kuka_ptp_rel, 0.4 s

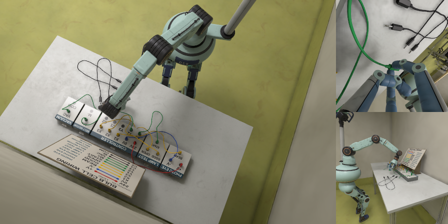R joints 35 55 66 -9 82 156, 370 -351 70, -52 8 -85, -84 12 53, 17, tips 0 27 99, 11 3 141, -11 3 141. Torso joints 269. Base. Camera 889 -211 1531, -31 8 -95, -9 99 11

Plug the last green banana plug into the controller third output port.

PTP_REL {A1 1.09, A2 -7.49, A3 10.77, A4 4.16, A5 -11.80, A6 -2.49}
GRIP(2.7)
